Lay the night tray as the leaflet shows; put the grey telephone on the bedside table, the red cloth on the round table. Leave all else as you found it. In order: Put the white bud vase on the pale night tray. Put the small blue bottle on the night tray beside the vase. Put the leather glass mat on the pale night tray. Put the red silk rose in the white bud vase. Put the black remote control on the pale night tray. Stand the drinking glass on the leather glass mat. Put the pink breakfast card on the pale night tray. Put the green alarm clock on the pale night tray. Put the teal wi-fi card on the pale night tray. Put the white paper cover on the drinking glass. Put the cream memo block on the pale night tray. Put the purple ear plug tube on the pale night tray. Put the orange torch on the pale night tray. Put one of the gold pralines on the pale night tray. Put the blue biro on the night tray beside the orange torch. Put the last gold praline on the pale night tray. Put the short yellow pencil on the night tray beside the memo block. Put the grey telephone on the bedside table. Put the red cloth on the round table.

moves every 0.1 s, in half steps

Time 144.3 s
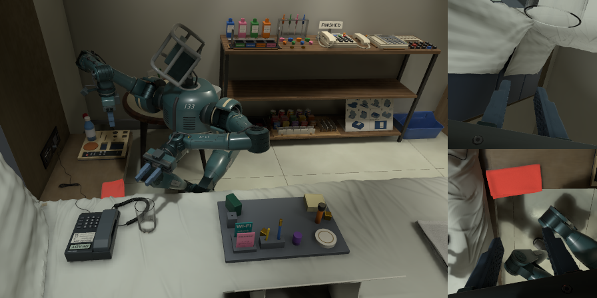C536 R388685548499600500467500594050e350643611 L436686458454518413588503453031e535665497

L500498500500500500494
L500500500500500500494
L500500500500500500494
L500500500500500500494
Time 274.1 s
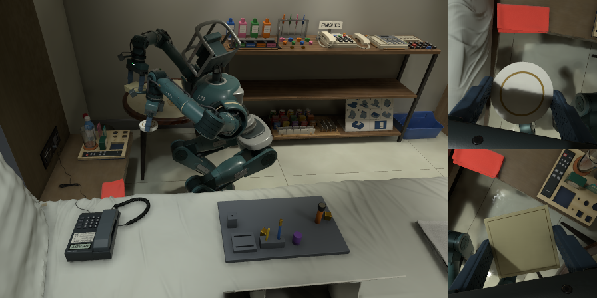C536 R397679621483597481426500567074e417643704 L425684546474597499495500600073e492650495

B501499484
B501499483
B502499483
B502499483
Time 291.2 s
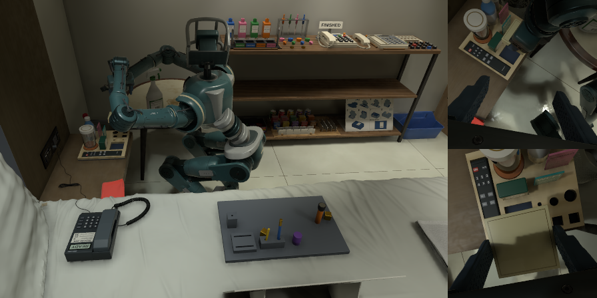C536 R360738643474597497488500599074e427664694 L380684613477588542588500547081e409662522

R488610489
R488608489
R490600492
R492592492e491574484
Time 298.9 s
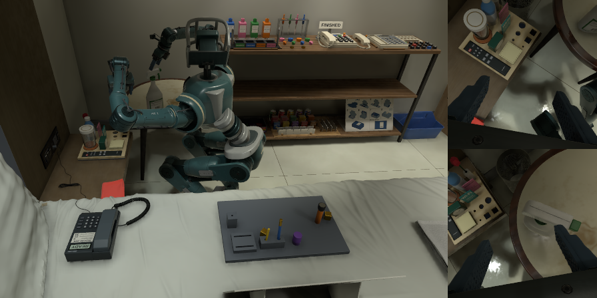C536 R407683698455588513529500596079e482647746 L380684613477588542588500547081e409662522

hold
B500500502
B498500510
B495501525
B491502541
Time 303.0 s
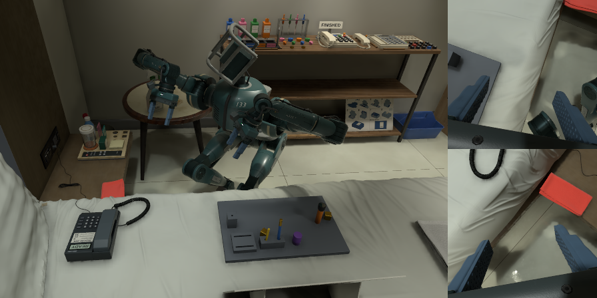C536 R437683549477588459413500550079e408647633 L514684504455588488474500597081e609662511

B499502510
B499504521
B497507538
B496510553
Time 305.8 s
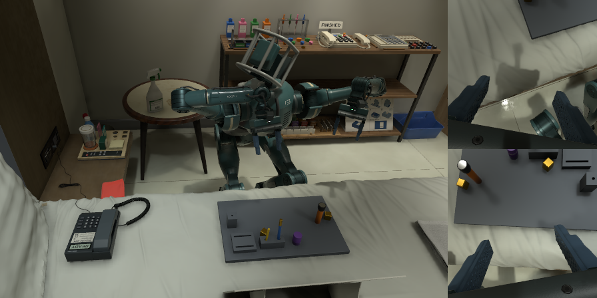C536 R548683502517588456407500464079e465647532 L632684533481588457409500540081e686662612

hold
hold
R500500500500500500497 L494504489500500500460
L486508472500500500460
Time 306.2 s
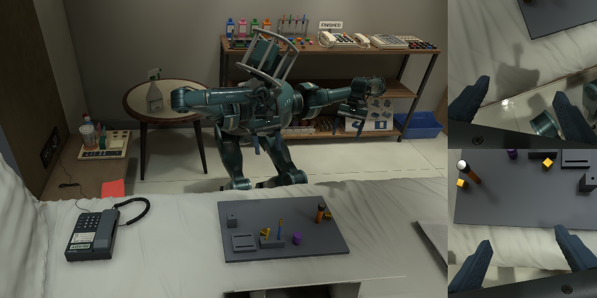C536 R548683502517588456407500464078e465647532 L631684532481588457409500540078e686662611

L476516452500500500460
R500500500500500500497 L467520435
L460524422
R500500500500500500497 L456528412
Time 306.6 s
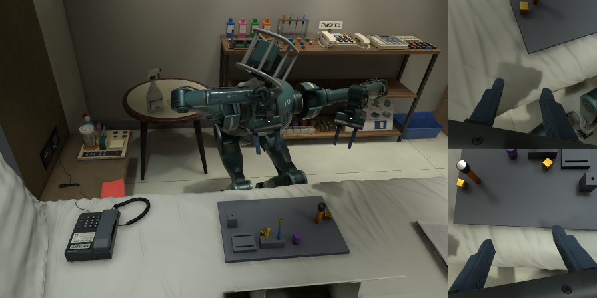C536 R548683502517588456407500464073e465647532 L626687522481588457409500541046e682659598

L455528408e458484419
R500500500500500500497 L455528408
L455528408498498500500
R500500500500500500497 L455528408
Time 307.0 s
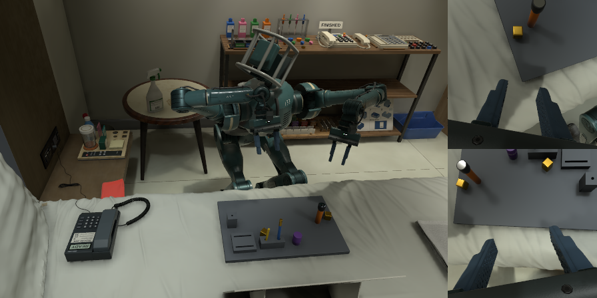C536 R548683502517588456407500464067e465647532 L617693502481589458409500540038e673657580

L455526408
R500500500500500500497 L455528408e438508429
L455528408e431510432
R500500500500500500497 L455526408e426516435
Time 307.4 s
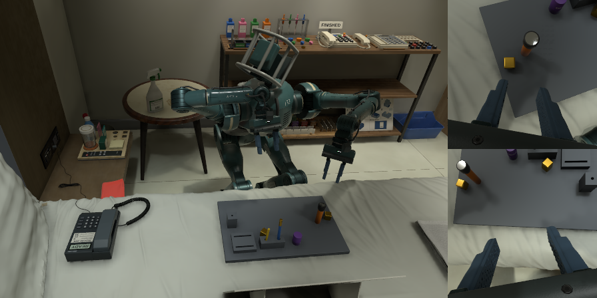C536 R548683502517588456407500464061e465646532 L606700480481589457408500540038e659659565

L457526415
R500500500500500500497 L463522424498498500500
L474516443
R500500500500500500497 L483510464
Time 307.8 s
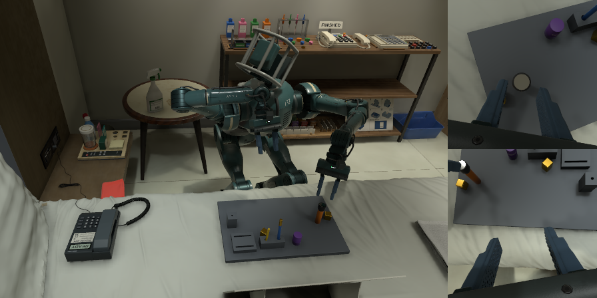C536 R548683502517588456407500464055e465646532 L598705464482589457408500539038e644663553

R500500500 L494504482
R500500500500500500497 L497500493
hold
R500500500500500500497
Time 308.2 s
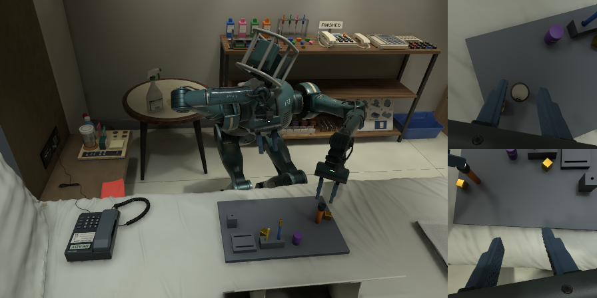C536 R548683502517588456407500464049e465646532 L597706462482588457408500539038e642664552

hold
R500500500500500500497
hold
R500500500500500500497 L500504500
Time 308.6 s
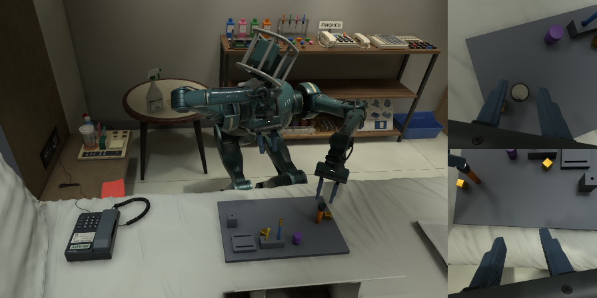C536 R548683502517588456407500464043e465646532 L597706462482588457408500539038e642664552

L500512498500500502500
L500524498
L502532500
L500534500
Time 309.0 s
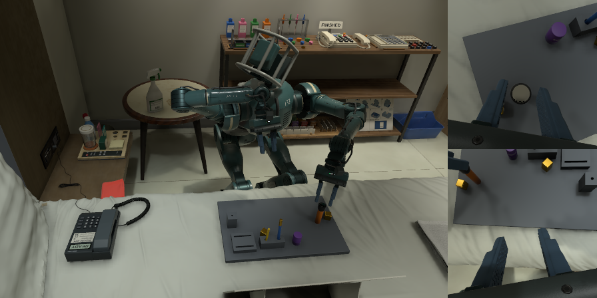C536 R548683502517588456407500464040e465646532 L597710462481588457408500539038e643667552

L500528500
L500520500
L500512500
L500508500
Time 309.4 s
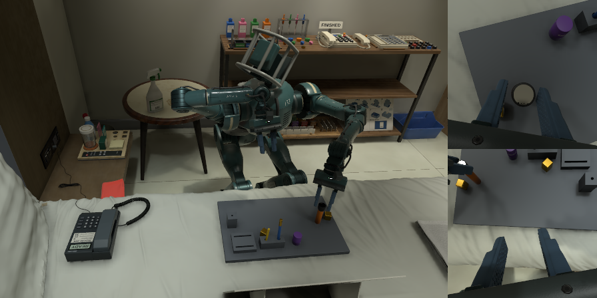C536 R548683502517588456407500464040e465646532 L598715462481588457408500539038e644669551

hold
hold
hold
L500500500500500500497
hold
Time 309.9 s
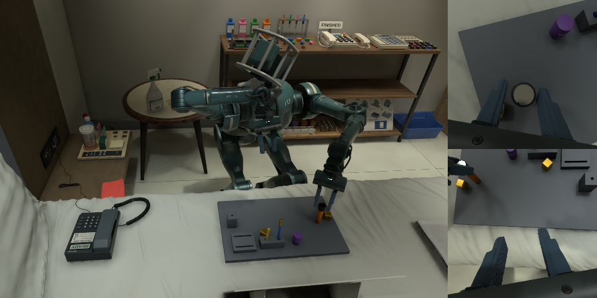C536 R548683502517588456407500464040e465646532 L598715462481588457408500539038e644669551

L500500500500500500497
L500500500500500500497
L500500500500500500497
L500500500500500500497
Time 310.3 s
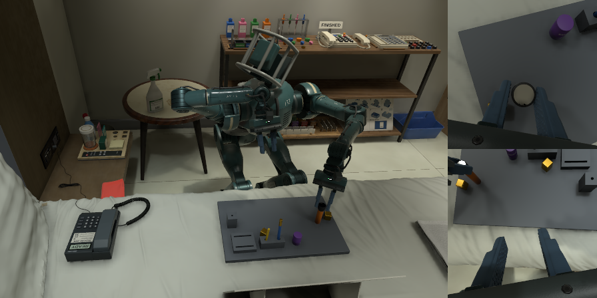C536 R548683502517588456407500464040e465646532 L598715462481588457408500539030e644669551

L500498500500500500497
L500500500500500500497
hold
L500500500500500500497
R501504494 L500496500
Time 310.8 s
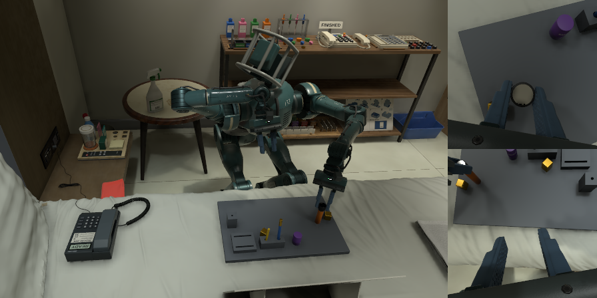C536 R548683502517588456407500464040e465646532 L598715462481588457408500539027e644669551

R505510485500504500500 L500492500e498490502
R512520472500508500500 L500482500e497486503
R520530455500510500500 L500470502500502500500e497484503
R526540438500514498500 L502456511500504500500e506480510
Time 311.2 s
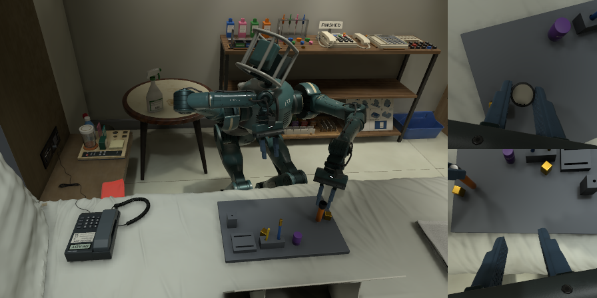C536 R550687496514588455405500469040e468647529 L598711462481588457408500539027e643667552

R528546428500518498500 L506448528500508500500e520472519
R531548425500518500500 L514448550500514500500
R531550423500518500500 L519454574500520500500
R531550423498520500500 L523462591500522500500
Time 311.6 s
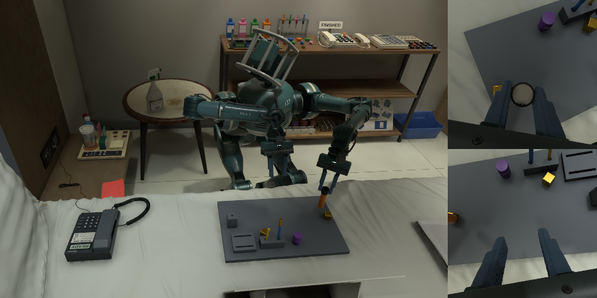C536 R557698480509589455402500481040e479650522 L600701472477588458412500548027e652661558

R531550423498520500500e560516470 L525468602500524500500
R533550423498518500500e563516473 L525472608500526500500
R531550423498518500500e565522473 L525472610502528500500
R531550423500518500500e569530474 L527472608502528498500
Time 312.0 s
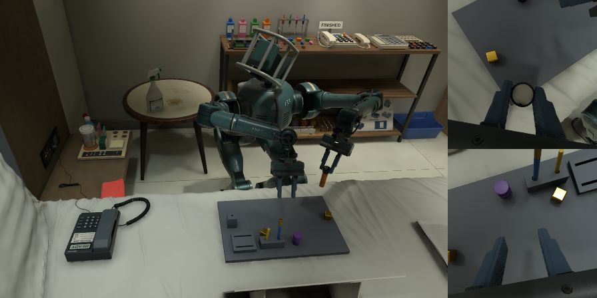C536 R564709464502588453400500495040e493654516 L605694494470588463423500563027e668660572

R531548423500520500500e573536477 L527472608502526500500
R530548427498518500500e574536481 L525474608502526500500
R529544433498516500500 L525472608502528500500
R525536444498514498500 L526474604502526498500
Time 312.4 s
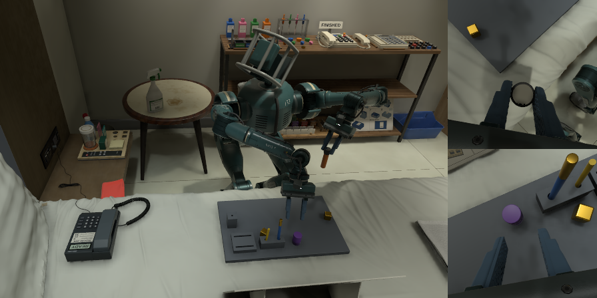C536 R569718450496588454400499507040e508662512 L609689514464588468434500575027e679661587

R517526461498510498500 L524476597502524498500e532506567
R509514475498506500500 L519480580502520500500
L514486558502514500500
L509492535502510500500
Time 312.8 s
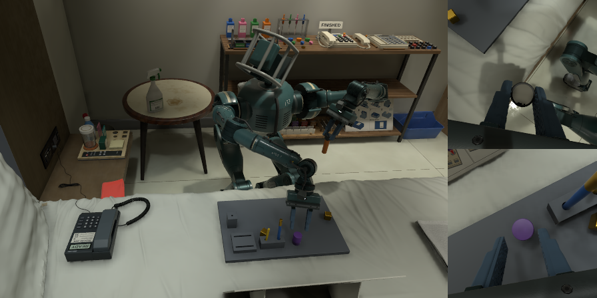C536 R573723443493588453401500514040e515666511 L614684534460588475448500585027e684663599

R500498500
hold
hold
L500500500
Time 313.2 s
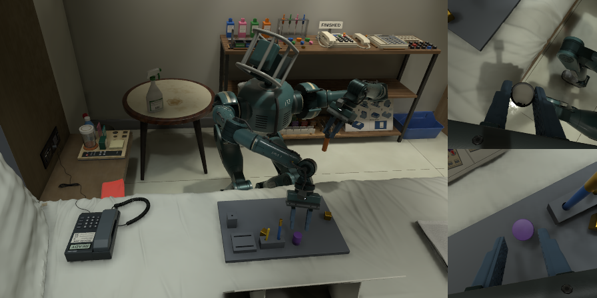C536 R573723443493588453401500514040e515666511 L614684536459588477450500586027e684663600

R500500500
R498506498502502498500
R497512493
R496522489
R497528487502500500500
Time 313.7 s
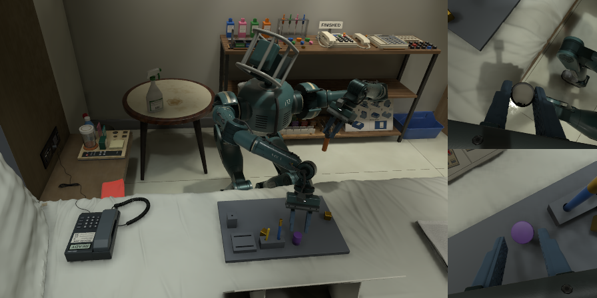C536 R572724442494589454401501515040e516668511 L614684536459588477450500586027e684663600

R497528487
R500520490
R499512494
R499508496
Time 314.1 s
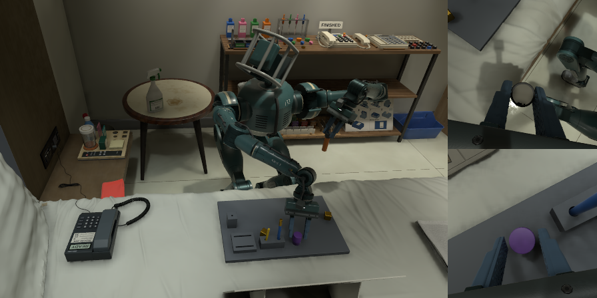C536 R572730439493589455401500515040e517671510 L614684536459588477450500586027e684663600

hold
hold
hold
R500500500500500500497
R500500500500500500496
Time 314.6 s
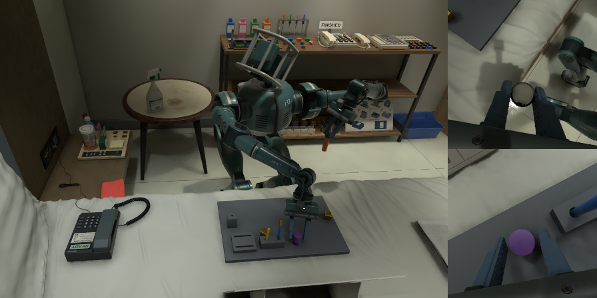C536 R572730439493589455401500515039e517672510 L614684536459588477450500586027e684663600

hold
R500500500500500500497
hold
R500500500500500500497
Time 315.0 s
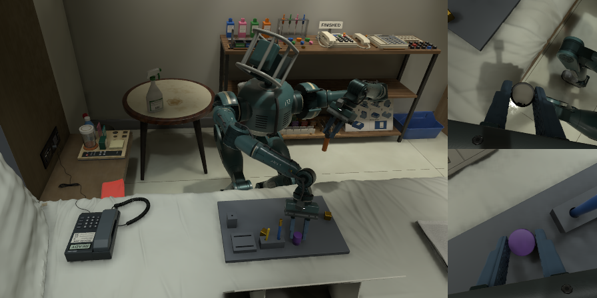C536 R572730439493589455401500515033e517672510 L614684536459588477450500586027e684663600

hold
R500500500500500500497
hold
hold
R500500500500500500496
R500500500500500500509
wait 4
R500496500
R500488500
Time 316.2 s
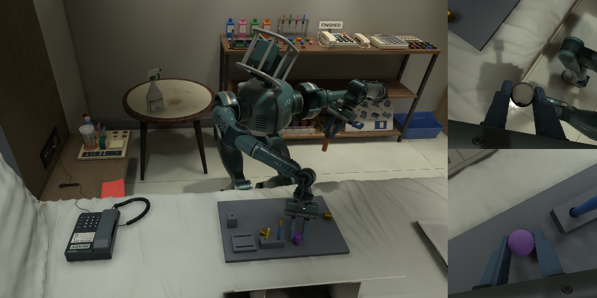C536 R572730439493589455401500515029e517671510 L614684536459588477450500586027e684663600

R497476505
R495464513
R488452528500496500500
R481444547500492500500e447450509
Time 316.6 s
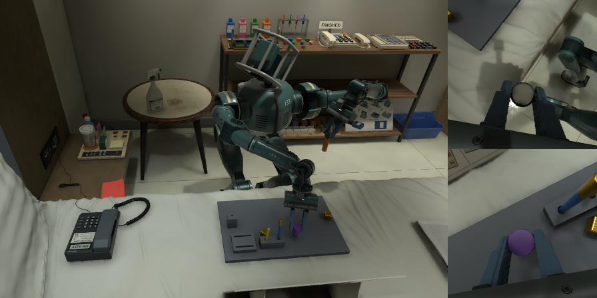C536 R570721443494589454401500513029e513667511 L615684536459588477450500586027e684663600

R471440565500492500500e431442516
R469440577500490500500e424446520
R465440583500490500500e425450524
R465440586502490500500
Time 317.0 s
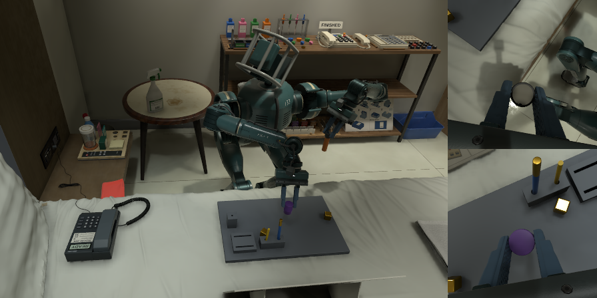C536 R563708459498588453400501506029e498655515 L614684536459588477450500586027e684663600

R465440586502488500500
R465440586502488502500
R465440586500490500500
R465440586500490500500e442470539
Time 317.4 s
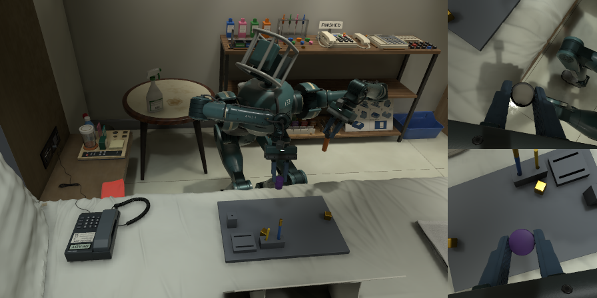C536 R556697475501588453400501498029e483649521 L615684536459588477450500586027e684663600

R465440586502488500500e448472540
R465440584502488502500e451478538
R466446579502490502500e457484536
R472450572502492500500e464486533
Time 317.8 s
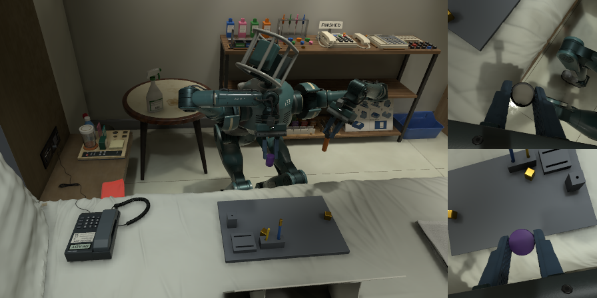C536 R548683495505588453401500489029e472644529 L614684536459588477450500586027e684663600

R480462553502494500500
R486476534500496500500
R494490517
hold
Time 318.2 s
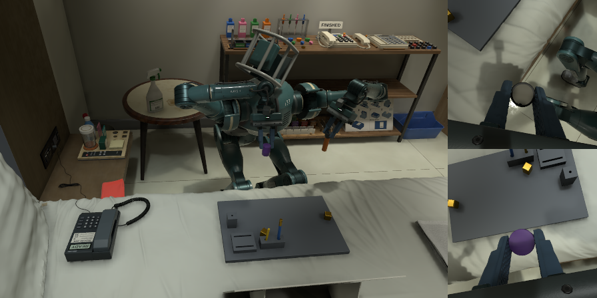C536 R545679501506588453401500487029e468642533 L614684536459588477450500586027e684663600

R500500500
hold
B500500499
B499498492
B498496478
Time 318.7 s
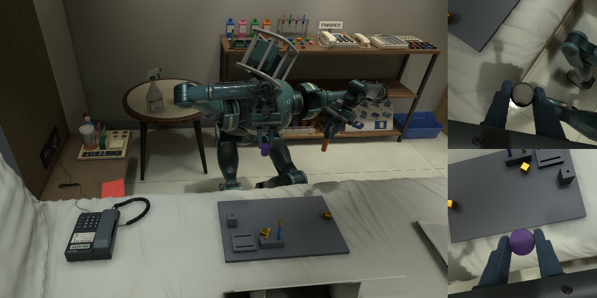C536 R543679501505588453401500488029e467642534 L613684535459588477451500587027e684663599

B497493462
B496490448
B495488437
B495487431
